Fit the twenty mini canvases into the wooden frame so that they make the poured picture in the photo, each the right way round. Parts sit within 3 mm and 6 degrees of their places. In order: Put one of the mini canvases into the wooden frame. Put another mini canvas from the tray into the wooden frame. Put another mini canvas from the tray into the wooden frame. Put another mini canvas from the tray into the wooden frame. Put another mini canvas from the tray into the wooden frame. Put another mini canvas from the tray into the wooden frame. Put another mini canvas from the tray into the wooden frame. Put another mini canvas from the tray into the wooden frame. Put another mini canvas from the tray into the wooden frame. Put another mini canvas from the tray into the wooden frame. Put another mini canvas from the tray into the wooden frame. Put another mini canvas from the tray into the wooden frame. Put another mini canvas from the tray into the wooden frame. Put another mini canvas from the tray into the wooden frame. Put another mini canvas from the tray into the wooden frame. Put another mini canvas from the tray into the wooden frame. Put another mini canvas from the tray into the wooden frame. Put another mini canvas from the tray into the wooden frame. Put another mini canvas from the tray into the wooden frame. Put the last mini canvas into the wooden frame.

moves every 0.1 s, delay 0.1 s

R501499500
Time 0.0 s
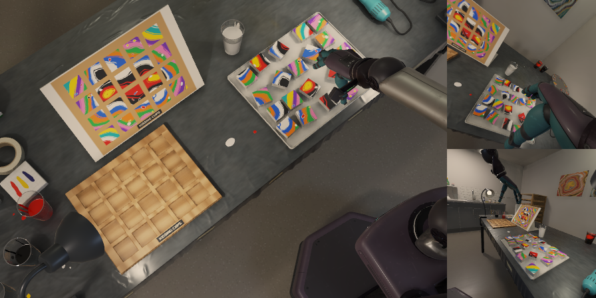C571 R567782398500600500448500585096t515488623i521606624m504606625r487607622l472604602e624682314

B504502500
B513506500
R500500500 B526512500
B539517500
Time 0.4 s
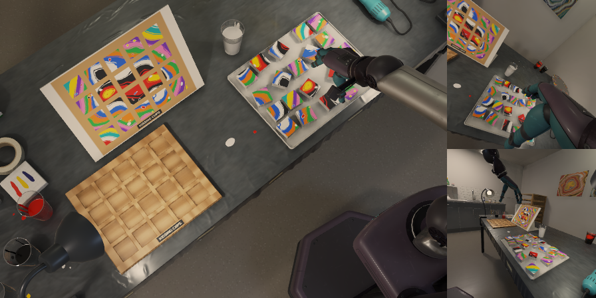C571 R563782401500600500448500585096t515488623i521606624m504606625r487607622l472604602e619682317

B549521501
B555524501
B557525501
B556525500
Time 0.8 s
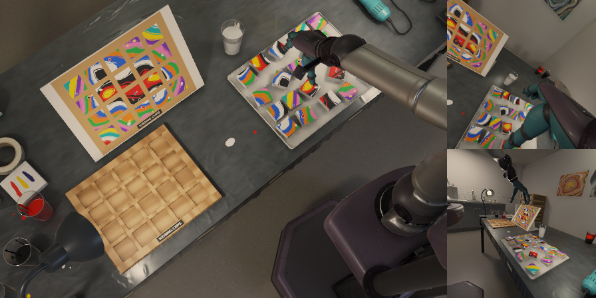C571 R540782417500600500448500585096t515488623i521606624m504606625r487607622l472604602e599682331

B551523500
B544520500
B533515501
B521509500
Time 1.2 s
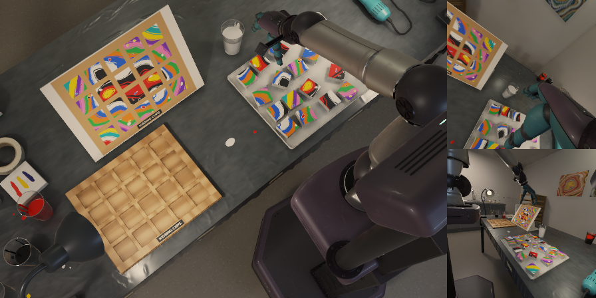C571 R524782427501600500448501585096t515488623i521606624m504606625r487607622l472604602e582682343

hold
hold
hold
hold
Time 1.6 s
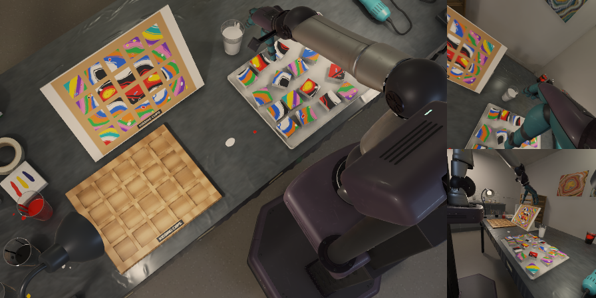C571 R524782428500600500448500585096t515488623i521606624m504606625r487607622l472604602e580682344

hold
hold
hold
hold
hold
